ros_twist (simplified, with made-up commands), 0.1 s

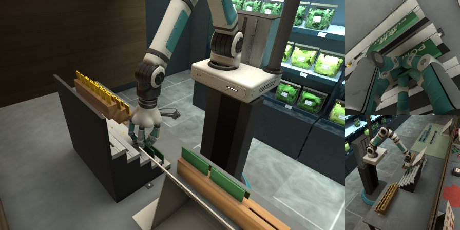R 576 69 113, 11 -2 -99, 99 -2 11, 16, tips 0 -13 145, 11 -3 146, 9 15 146, -9 15 147, -10 -3 148. Base. Camera 925 573 627, -58 -61 -55, -74 68 3

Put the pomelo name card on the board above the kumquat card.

twist: {linear: {x: 0.000, y: 0.000, z: 0.000}, angular: {x: 0.00, y: 0.00, z: 0.00}}
gripper: {position: 0.033}
thumb: {thumb_x: 0.000, thumb_y: -0.018, thumb_z: 0.006}
index: {index_x: 0.011, index_y: -0.003, index_z: 0.005}
middle: {middle_x: 0.011, middle_y: 0.003, middle_z: 0.006}
ring: {ring_x: 0.000, ring_y: 0.000, ring_z: 0.000}
little: {little_x: -0.018, little_y: -0.003, little_z: -0.005}
cmd_vel: {linear: {x: 0.000, y: 0.000}, angular: {z: 0.00}}
